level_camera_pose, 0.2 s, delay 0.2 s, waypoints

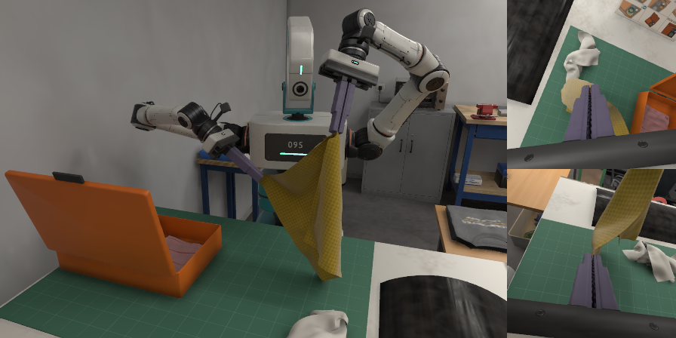R 9 371 954, 73 60 -31, -32 -9 -94, 2. L 186 202 815, -25 85 -47, -94 -33 -10, 2. Base. Camera 629, 0 34 94, 100 1 0
R502593488573560469468491406002 L546550454475585453406467490002 B500500500

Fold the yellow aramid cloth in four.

R500591489568565467466489407000 L546552453469583454411458484006
